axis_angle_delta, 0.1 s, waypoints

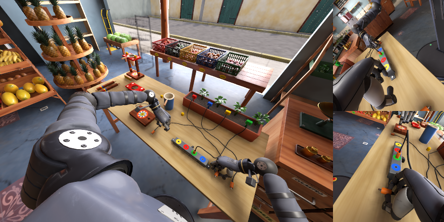R 406 -67 820, -35 7 -93, 22 98 -1, 2, tips 18 34 106, 19 58 108, 7 44 68, -10 40 60, -21 40 54. L 426 305 892, -4 -12 -99, 13 98 -12, 16, tips 17 -25 106, 17 -69 107, 7 -43 74, -10 -40 66, -21 -39 60. Base. Camera 114 47 1478, 55 41 -73, 60 -80 0

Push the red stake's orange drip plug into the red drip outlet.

right position: -0.8 -0.1 0.8; rotation: -0.23 -0.97 -0.07 5.1; gripper: 0.0; thumb: 0.1 1.0 -0.4; index: 0.2 -1.0 -0.6; middle: 0.0 0.0 -0.1; ring: 0.0 0.0 -0.1; little: 0.0 0.0 -0.1
left position: 0.7 2.8 -0.7; rotation: 0.33 0.91 0.27 8.3; gripper: 1.6; thumb: 0.0 0.1 0.1; index: 0.0 0.0 0.0; middle: 0.0 0.0 0.0; ring: 0.0 0.0 -0.2; little: 0.0 0.0 0.0
base: 0.0 0.0 0.0
